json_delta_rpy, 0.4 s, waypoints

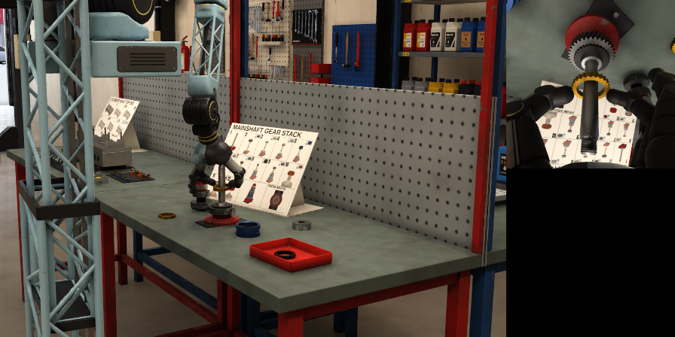R 456 325 119, 37 30 -88, -64 77 0, 46, tips 0 -36 158, 30 95 176, 0 33 160, -30 99 175. Camera -356 -1657 544, 41 89 -17, 91 -42 1

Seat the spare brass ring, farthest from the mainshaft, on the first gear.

{"arm": {"position": {"x": -0.5, "y": 0.1, "z": -45.7}, "rotation": {"roll": 0.1, "pitch": -0.1, "yaw": 0.0}, "grip": 0.21, "thumb": {"thumb_x": 0.0, "thumb_y": 5.6, "thumb_z": -2.1}, "index": {"index_x": 0.0, "index_y": 0.4, "index_z": -0.1}, "middle": {"middle_x": 0.0, "middle_y": -9.0, "middle_z": -3.0}, "ring": {"ring_x": 0.0, "ring_y": -0.3, "ring_z": 0.2}}}
